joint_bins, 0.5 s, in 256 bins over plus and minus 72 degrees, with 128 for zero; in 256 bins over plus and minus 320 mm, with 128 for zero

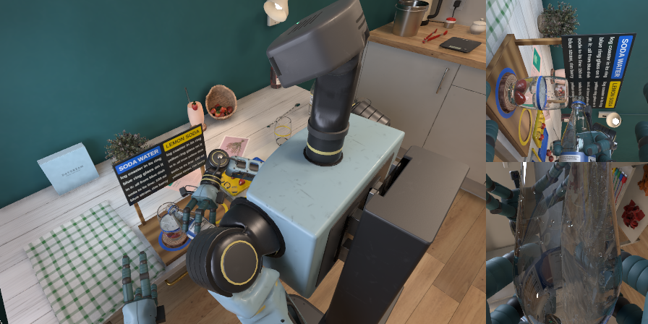R joints 19 4 -39 97 -96 83 -60, 308 140 167, -45 83 -33, 5 -34 -94, 38, tips 19 -26 129, 19 27 130, -19 32 131, -19 -30 131. L joints -42 -10 46 128 109 -72 90, 312 309 166, 86 -51 -7, 3 -8 100, 112, tips 19 66 131, 19 -66 131, -19 -66 131, -19 66 131. Torso joints 709. Base. Camera -126 384 823, 53 -54 -65, -73 -68 -4

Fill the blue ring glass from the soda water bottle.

127 129 127 129 126 127 124 52 128 128 128 128 128 128 128 128 128 128 128 128 128 128 128 128 128 128 128 255 128 128 128 128 128 128 128 128 128 128 128 128 128 128 128 128
